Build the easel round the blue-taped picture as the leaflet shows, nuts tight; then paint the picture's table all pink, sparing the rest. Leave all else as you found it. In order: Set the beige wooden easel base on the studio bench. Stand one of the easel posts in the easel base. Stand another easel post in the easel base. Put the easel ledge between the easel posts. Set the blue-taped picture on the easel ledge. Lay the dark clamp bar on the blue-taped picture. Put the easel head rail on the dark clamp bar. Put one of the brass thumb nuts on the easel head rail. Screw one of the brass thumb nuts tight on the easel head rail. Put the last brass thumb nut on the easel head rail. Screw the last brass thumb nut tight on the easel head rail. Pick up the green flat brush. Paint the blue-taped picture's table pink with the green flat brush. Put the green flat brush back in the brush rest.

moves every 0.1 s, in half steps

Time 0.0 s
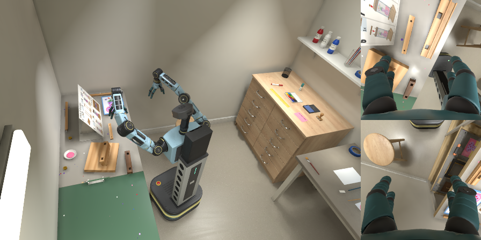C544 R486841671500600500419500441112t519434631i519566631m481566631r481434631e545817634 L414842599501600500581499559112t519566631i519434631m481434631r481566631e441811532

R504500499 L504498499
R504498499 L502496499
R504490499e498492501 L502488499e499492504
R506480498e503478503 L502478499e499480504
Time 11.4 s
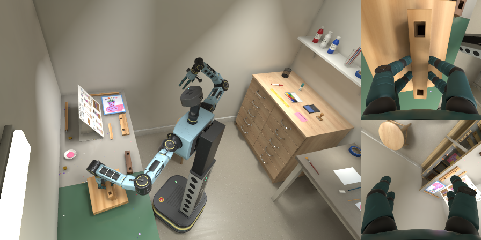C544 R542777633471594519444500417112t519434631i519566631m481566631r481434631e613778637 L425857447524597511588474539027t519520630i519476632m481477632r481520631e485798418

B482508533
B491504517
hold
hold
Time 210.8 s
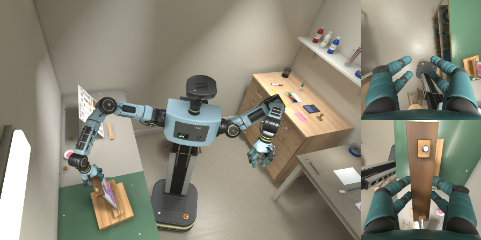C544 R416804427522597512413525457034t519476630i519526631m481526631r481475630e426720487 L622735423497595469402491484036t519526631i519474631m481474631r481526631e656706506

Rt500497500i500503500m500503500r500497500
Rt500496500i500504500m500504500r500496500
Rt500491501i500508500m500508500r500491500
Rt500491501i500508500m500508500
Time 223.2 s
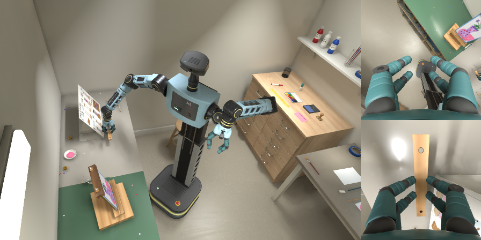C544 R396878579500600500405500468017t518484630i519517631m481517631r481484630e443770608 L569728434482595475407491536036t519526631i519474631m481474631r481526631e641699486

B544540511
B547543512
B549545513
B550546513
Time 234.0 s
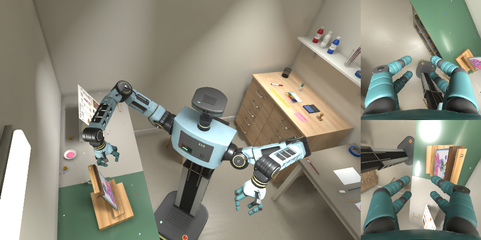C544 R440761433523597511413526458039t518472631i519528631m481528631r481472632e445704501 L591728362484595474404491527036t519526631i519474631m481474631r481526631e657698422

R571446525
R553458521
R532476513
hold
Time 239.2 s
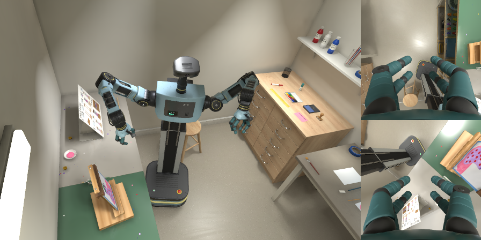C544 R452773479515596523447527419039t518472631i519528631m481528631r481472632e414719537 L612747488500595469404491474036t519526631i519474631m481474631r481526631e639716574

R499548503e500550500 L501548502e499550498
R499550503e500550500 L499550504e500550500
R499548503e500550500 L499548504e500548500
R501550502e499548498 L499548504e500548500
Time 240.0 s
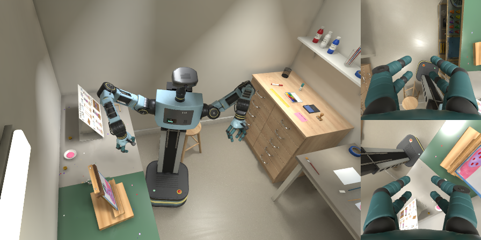C544 R452791479515596522447527419039t518472631i519528631m481528631r481472632e414737537 L612765488500595469404491474036t519526631i519474631m481474631r481526631e639734574

R499548504e500550500 L499548503e500550500
R499548504e500550500 L499548504e500548500
R501548504e500548500 L499548504e500548500
R501548502e501548497 L501548502e500548500
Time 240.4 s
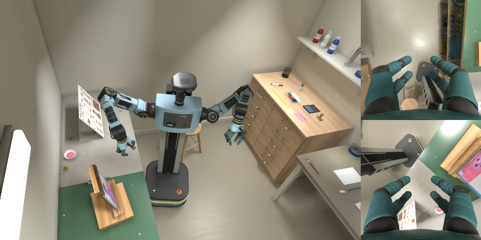C544 R452800479515596522447527419039t518472631i519528631m481528631r481472632e414746538 L612774488500595469404491474036t519526631i519474631m481474631r481526631e639743574

R501548502e502548499 L501548502e499548498
R501548502e502550499 L501548502e499550498
R501546502e502550499 L501546502e499550498
R499538503e502548499 L501538502e497546499
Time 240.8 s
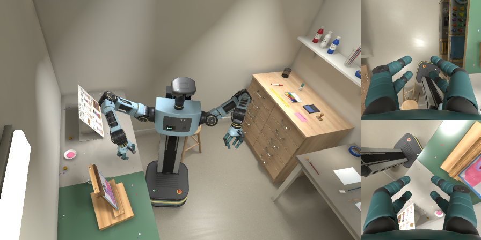C544 R452809479515596522447527419039t518472631i519528631m481528631r481472632e415755537 L612783488500595469404491474036t519526631i519474631m481474631r481526631e638751574

R499526503e502536499 L499526503e497534499
R499514503e502520499 L499514504e497520499
hold
hold
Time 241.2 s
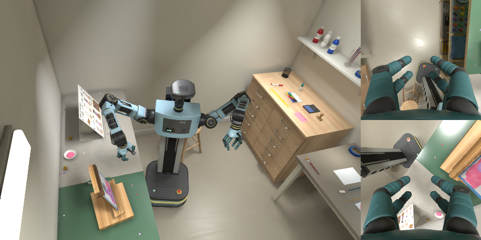C544 R452811479515596522447527419039t518472631i519528631m481528631r481472632e415759538 L612785488500595469404491474036t519526631i519474631m481474631r481526631e638756574

hold
R478518509
R452538515501500502500
R420558526502502506500
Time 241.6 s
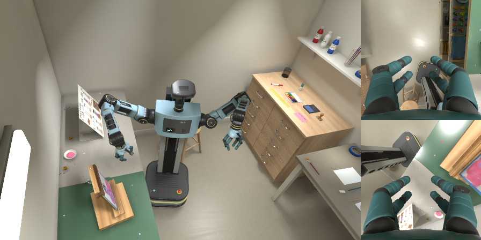C544 R447815480515596523447527420039t518472631i519528631m481528631r481472632e413762539 L612785488500595469404491474036t519526631i519474631m481474631r481526631e638756574

R400568535503504510500
R388570543506504513500 L499500503
R385568548507504515500e468556550
R385566552507504516500e480536555
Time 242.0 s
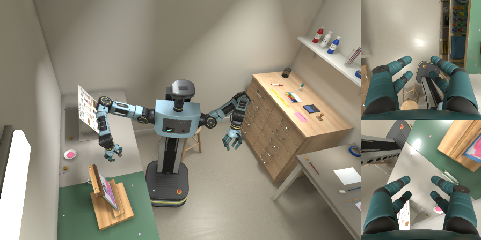C544 R427828487509596525443526422039t518472631i519528631m481528631r481472632e405774547 L612785488500595469404491474036t519526631i519474631m481474631r481526631e638756574

R386562556506504517500e493508557
R385558561506504517500e503486556
R384554563506506517500
R383552566506506519500
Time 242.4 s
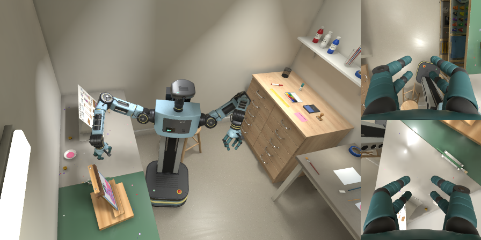C544 R406838498502596528438523425039t518472631i519528631m481528631r481472632e405774557 L612785488500595469404491474036t519526631i519474631m481474631r481526631e638756573

R383552567506506519500
R384550569506504517500
R385548573506504517500
R386546575504504518500
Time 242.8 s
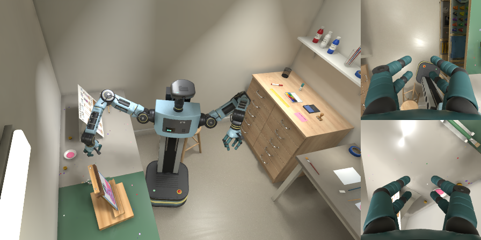C544 R385848510494595531434520427039t518472631i519528631m481528631r481472632e406770562 L612785488500595469404491474036t519526631i519474631m481474631r481526631e638756573

R386544577504506518500
R387544579504506518500
R387542581504504518500
R391542584504504518500
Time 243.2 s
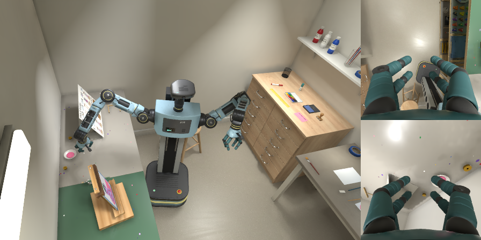C544 R365856523487593533430515430040t518472631i519528631m481528631r481472632e407770564 L612785488500595469404491474036t519526631i519474631m481474631r481526631e638756573

R391540586504504518500
R394540589504504518500
R395540591504504518500
R398538594504504518500
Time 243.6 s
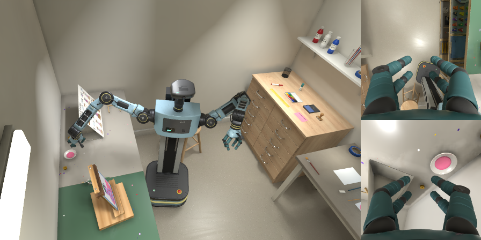C544 R346864539479591536427510433040t518472631i519528631m481528631r481472632e405773564 L612785488500595469404491474036t519526631i519474631m481474631r481526631e638756573

R401538597504504518500
R403536601501504516500
R406536604501504516500
R411534609501502516500
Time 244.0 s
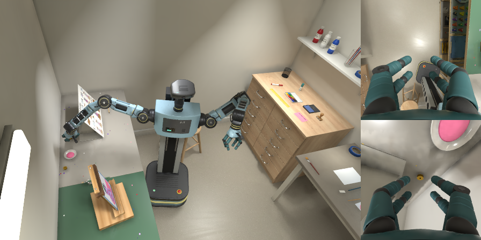C544 R329871557473589538424505435040t518472631i519528631m481528631r481472632e403780563 L612785488500595469404491474036t519526631i519474631m481474631r481526631e638756573

R420532608503502516500
R435526593502502512500
R453518570503502510500
R473508540
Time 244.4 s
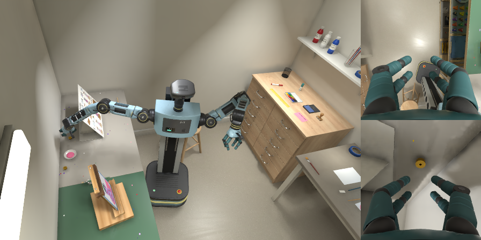C544 R318876572468586539423501436040t518472631i519528631m481528631r481472632e401789562 L612785488500595469404491474036t519526631i519474631m481474631r481526631e638756573

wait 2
R501496502
hold
R501498502
hold
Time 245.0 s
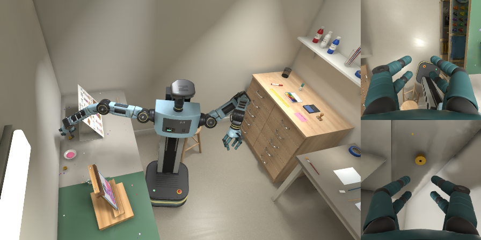C544 R317876573467586540423500436040t518472631i519528631m481528631r481472632e401791561 L612785488500595469404491474036t519526631i519474631m481474631r481526631e638756573

R503514501
R503540501499500503500
R503564501
R501576502
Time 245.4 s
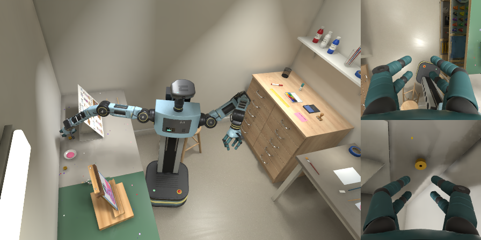C544 R317882574467586539423499436040t518472631i519528631m481528631r481472632e400795559 L612785488500595469404491474036t519526631i519474631m481474631r481526631e638756573

R500562500
R500536500
hold
hold
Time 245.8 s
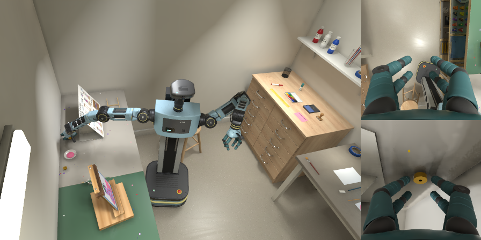C544 R317891573467586539423499436040t518472631i519528631m481528631r481472632e400803555 L612785488500595469404491474036t519526631i519474631m481474631r481526631e638756573

hold
hold
hold
R502498499
hold
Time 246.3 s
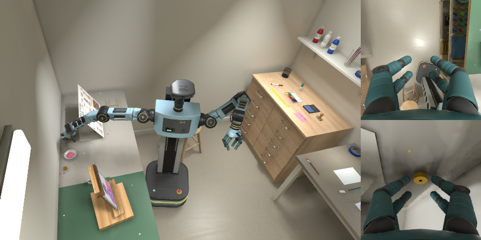C544 R317890573466586539423499436040t518472631i519528631m481528631r481472632e400803555 L612785488500595469404491474036t519526631i519474631m481474631r481526631e638756574

R501496497
hold
R502498499
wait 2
Rt500506500i500494500m500494500r500507500
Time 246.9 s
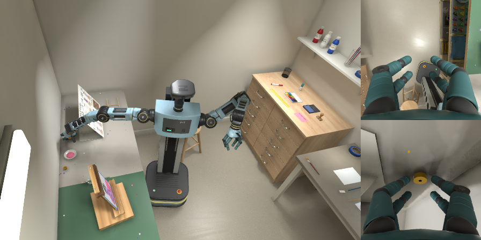C544 R317890573466586539423499436040t518472631i519528631m481528631r481472632e400803555 L612785488500595469404491474036t519526631i519474631m481474631r481526631e638756573

Rt500512500i500488500m500488500r500513500
Rt500512500i500488500m500488500r500513500
Rt500506500i500495500m500494500r500503499
Rt500508497i500487496m500488496r500513495
